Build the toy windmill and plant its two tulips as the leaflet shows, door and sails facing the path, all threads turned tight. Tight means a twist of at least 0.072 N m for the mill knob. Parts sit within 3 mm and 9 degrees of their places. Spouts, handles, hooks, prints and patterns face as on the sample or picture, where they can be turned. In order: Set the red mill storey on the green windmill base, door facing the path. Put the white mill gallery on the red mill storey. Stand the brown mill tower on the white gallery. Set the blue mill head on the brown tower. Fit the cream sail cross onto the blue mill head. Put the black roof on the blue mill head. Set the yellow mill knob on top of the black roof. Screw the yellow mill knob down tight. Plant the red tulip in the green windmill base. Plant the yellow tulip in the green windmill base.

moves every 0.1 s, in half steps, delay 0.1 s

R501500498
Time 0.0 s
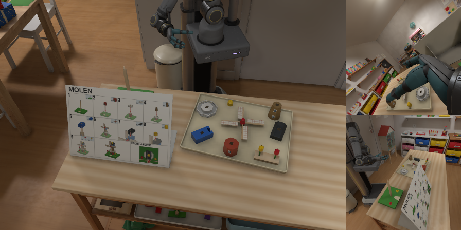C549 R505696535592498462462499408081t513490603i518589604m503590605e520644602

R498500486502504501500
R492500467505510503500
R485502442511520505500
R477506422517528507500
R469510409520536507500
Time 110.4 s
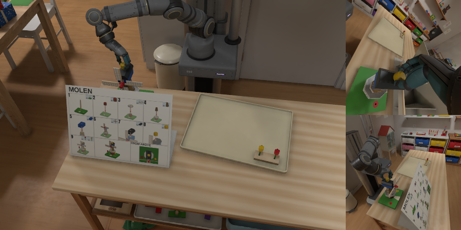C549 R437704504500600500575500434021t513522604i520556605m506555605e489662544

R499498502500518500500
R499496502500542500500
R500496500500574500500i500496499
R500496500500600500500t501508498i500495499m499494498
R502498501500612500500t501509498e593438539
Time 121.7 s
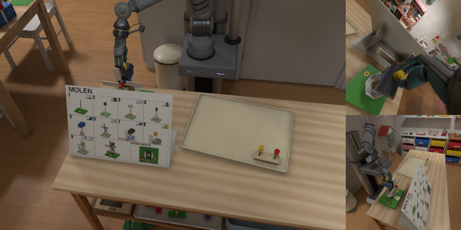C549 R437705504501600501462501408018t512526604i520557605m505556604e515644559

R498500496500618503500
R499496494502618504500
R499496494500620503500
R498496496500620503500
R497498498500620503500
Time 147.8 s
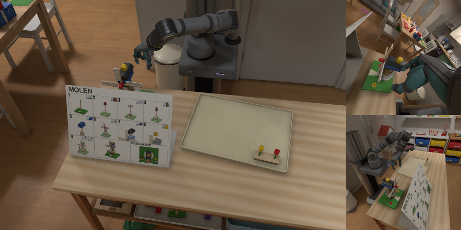C549 R465695488491599492417497556029t513511605i513568605m505537562e549672529

R608514444487460511500t500503500i500495500m500499500e587516550
R608516444487460511500i500499500m500499500e579518554
R605520445486458510500t500507499i500494499m500500499e570516557
R605522445485458507500t500501500i500499500m500501500e561516556
R603526445485458507500t500505500i500495500m500500499
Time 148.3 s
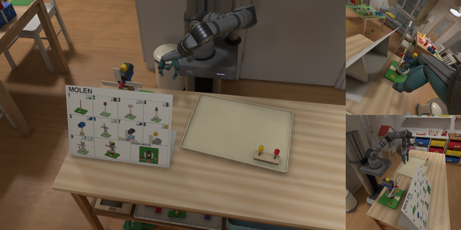C549 R488698476487597479405494530020t513516604i513561605m505536562e565675539

R603526445484460506500t500499500i500502500m500500501
R603528445484460506500i500502500
R603528445483460503500
R603530445483458503500
R602534447484458501500
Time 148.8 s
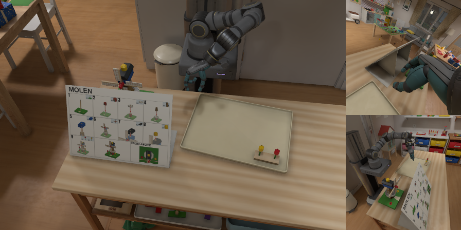C549 R512704463492593464400491498021t513516604i513562605m505536563e575678551

R599534448483458500500
R600536446483460500500
R598536445482460497500
R598538445482458497500e508506513
R597538446483458496500
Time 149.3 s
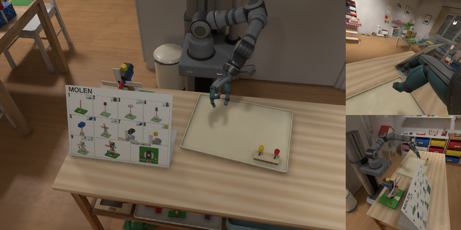C549 R536713450506587452406488468021t513516604i513562605m505536563e579680558

R597540446483458496500
R595542445483458493500
R593544446483458493500
R593546446484458491500
R593550446485458490500
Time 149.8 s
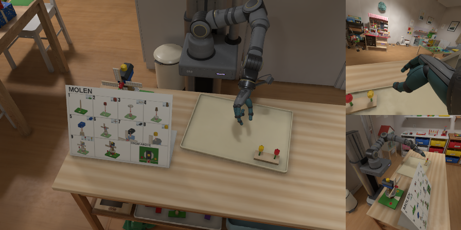C549 R562723436528579446423485438021t513516604i513562605m505536563e577678555

R591554445485458490500
R587556447488460489500
R582552450488462489500
R569540458488470489500
R550528467490480490500
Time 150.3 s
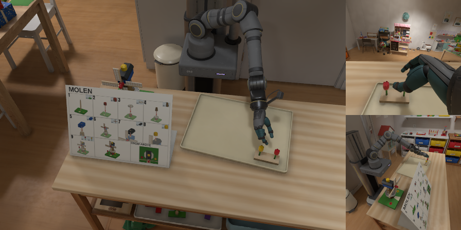C549 R580736425547573450442484420021t513516604i513562605m505536563e564671541

R529522479
hold
R501506496
hold
hold
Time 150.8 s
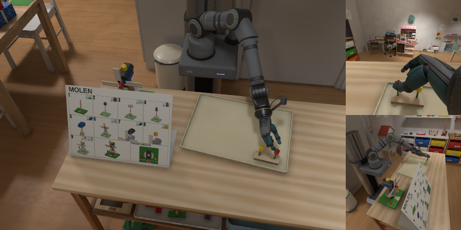C549 R586740422553569451446483418021t513516604i513562605m505536563e557674533

R497498500
R500508500
R501526498502498501500
R503538495t500504500i500496500
R505538493
R503528495t500504500
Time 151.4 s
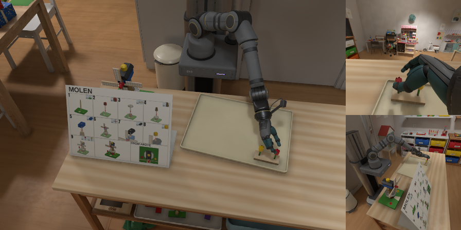C549 R587744421553570452447483417020t513516604i513562605m505536563e557676531

R501514498t500504500i500496500
hold
Rt500503500i500496500
Rt500503500i500496500
Rt500503500i500496500
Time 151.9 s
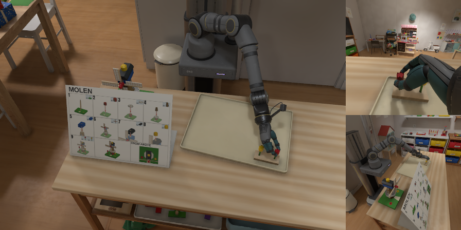C549 R587748421553570452447483417012t513522604i513556605m505536563e557679530

Rt500503500i500496500
Rt499500500i500499500
R497498500t500504499i501496499m500500499
Rt500509497i501492497m500500497
hold
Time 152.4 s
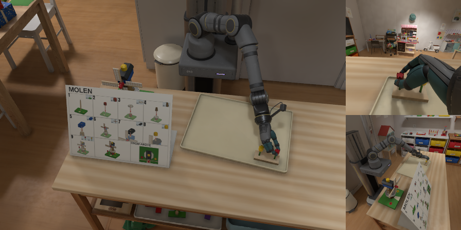C549 R587748421553570452447483417008t513524604i513552605m505537561e557679530

R497498500t501509498i501491498m500500497
Rt501509498i501491498m500500497
hold
R497496500t501510498i501491497m500500497
R497482500
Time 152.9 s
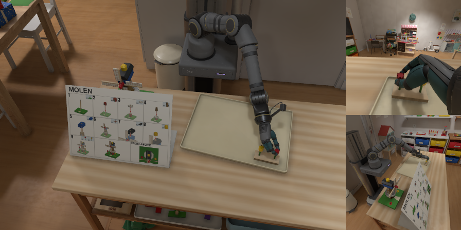C549 R587748421553570452447483417007t513525604i513552605m505537558e557678530

R496464499t501510497m500500497
R487444494499498502500
R476432488498496506500
R458418483500496510500i502490497m500501498
R441408480503496510500
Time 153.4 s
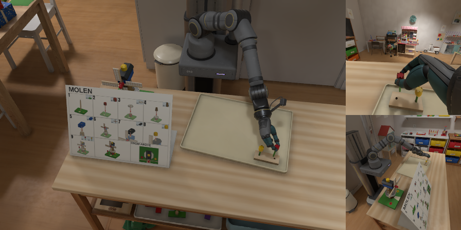C549 R584737420552571452449482416007t513525604i513552605m506537554e556674532

R422404482506498509500
R407410483508498506500
R398418489508500503500
R390426493508502499500
R385434499510502497500
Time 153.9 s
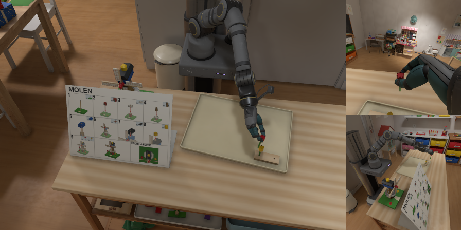C549 R565717416549576457451483415007t513525604i514552605m506538553e547665534

R383438503511502495500
R382442507509502494500
R380444510506504492500
R379446515504504491500
R381448519504502491500
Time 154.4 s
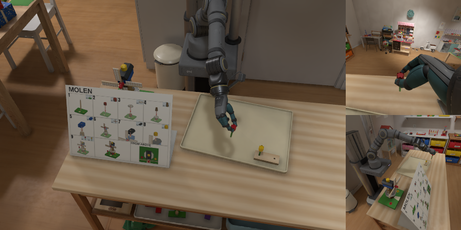C549 R539704418551576460448491415007t513525604i514552605m506538553e532657536

R382450521503500492500
R381452526500500493500
R380454530499502494500
R382456534497502493500
R382456539496502495500
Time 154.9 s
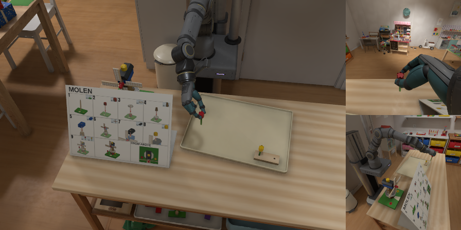C549 R511693423555573460447495416007t513525604i514552605m506538553e520653540

R384458543495500497500
R384460545494500498500
R386464549494502498500
R387466555494502501500
R389468559494502501500
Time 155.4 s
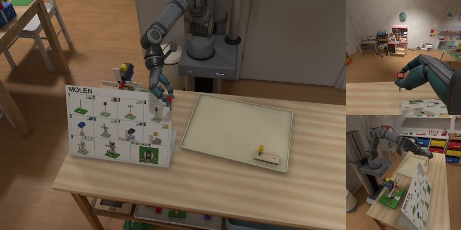C549 R483683435556570456445492417007t513525604i514552605m506538553e509651545

R389472563493500503500e472500515
R391476567493500503500
R395482572494500505500
R397486576495502507500
R399492580495502507500
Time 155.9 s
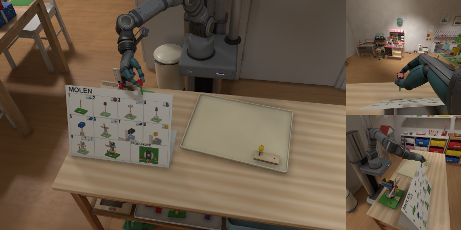C549 R460678449554570453446487417007t513525604i514552605m506538553e504651548

R402498582495502507500
R406506588497502508500
R411514591498500506500
R416522595498500506500
R420532595499500504500
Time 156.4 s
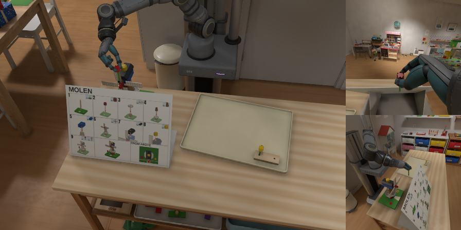C549 R438679469550571450445481418007t513525604i514552605m506538553e496652553

R427540595499502504500
R434552596
R440562595
R448572591501498498500
R456586582
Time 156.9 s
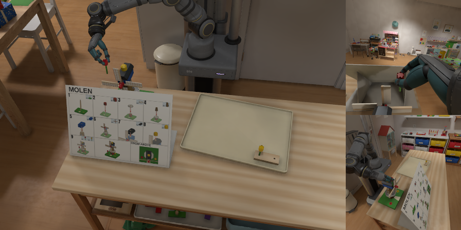C549 R422690492548572449445479419007t513525604i514552605m506538553e488655558

R463596572501498496500t502509498
R474610557500496493500
R481618540499494492500
R493624517500494493500
R502624497502492494500e461556479
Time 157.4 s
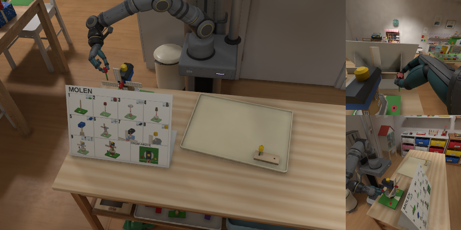C549 R416714506553569450447481417007t514525604i514552605m506538553e478663560

R512618479505492496500
R516606470507490497500
R518582468507492500500
R514558473504494501500
R508532481
